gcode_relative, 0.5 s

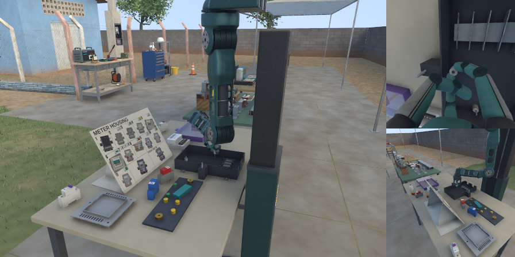R 162 -290 58, -14 -25 -96, 46 84 -29, 25, tips 0 30 106, 14 8 153, -14 8 153. Base. Camera -185 959 646, 34 -88 -34, -93 -36 0

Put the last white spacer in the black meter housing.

G91 G1 X0.3 Y0.2 Z-12.3 A0.0 B0.0 C0.0 S10.0
